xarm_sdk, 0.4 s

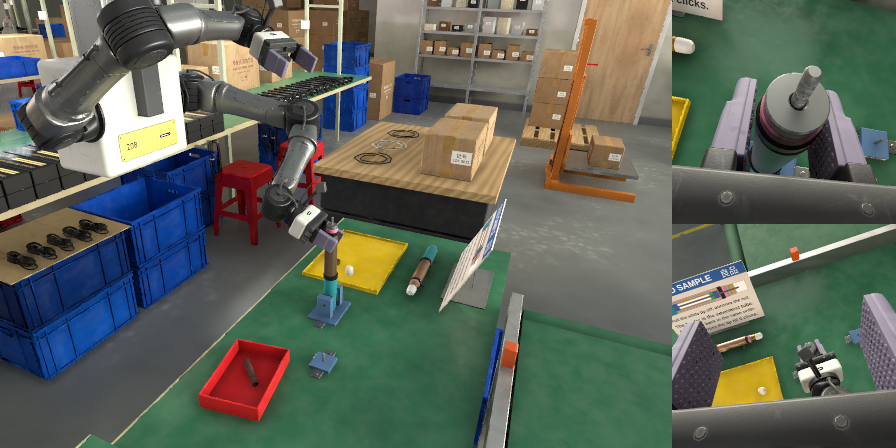R 518 37 1361, 89 -17 -42, -19 -98 0, 94. L 636 5 958, 91 3 -42, 4 -100 0, 36. Base. Camera 1030 -935 1496, -34 83 -44, 92 40 3
right.set_servo_cartesian([518.4, 37.4, 1361.2, 179.9, -65.0, -10.6])
right.set_gripper_position(849)
left.set_servo_cartesian([635.9, 4.7, 958.1, -179.8, -65.1, 1.9])
left.set_gripper_position(329)
base.move(0.0, 0.0, 0.0)

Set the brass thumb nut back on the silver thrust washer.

right.set_servo_cartesian([518.3, 37.4, 1361.2, 180.1, -65.1, -10.8])
left.set_servo_cartesian([631.5, 5.0, 959.3, -179.7, -65.1, 1.8])
left.set_gripper_position(444)
base.move(0.0, -0.1, 0.0)
